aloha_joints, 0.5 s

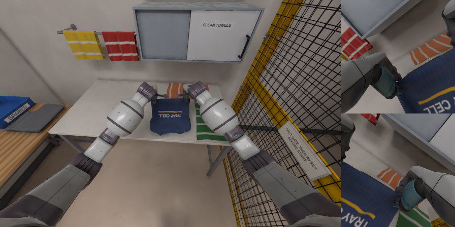R joints 45 23 -35 93 11 -66 34, 823 -113 194, 26 2 -97, 97 5 26, 8, tips 22 34 154, 30 63 155, 3 62 155. L joints 44 21 -35 95 5 -72 40, 812 115 195, 26 2 -97, -96 -6 -26, 7, tips 20 -33 154, 30 -59 154, 4 -62 155. Torso joints 562. Base. Head 0 46. Camera 117 0 764, 69 0 -72, 0 -100 0
[0.761, 0.366, -0.611, 1.662, 0.081, -1.249, 0.697, 0.06, 0.020, -0.033, 0.154, 0.030, -0.059, 0.154, 0.004, -0.062, 0.155, 0.784, 0.393, -0.617, 1.625, 0.200, -1.159, 0.597, 0.07, 0.022, 0.034, 0.154, 0.030, 0.063, 0.155, 0.003, 0.062, 0.155, 0.562, 0.000, 0.000, 0.000, -0.002, 0.804]

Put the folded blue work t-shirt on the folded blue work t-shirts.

[0.824, 0.309, -0.615, 1.430, 0.140, -1.167, 0.644, 0.00, 0.025, -0.072, 0.140, 0.028, -0.039, 0.144, 0.007, -0.050, 0.149, 0.857, 0.324, -0.635, 1.383, 0.249, -1.090, 0.531, 0.00, 0.025, 0.073, 0.140, 0.028, 0.040, 0.144, 0.007, 0.051, 0.149, 0.562, 0.000, 0.000, 0.000, -0.002, 0.804]
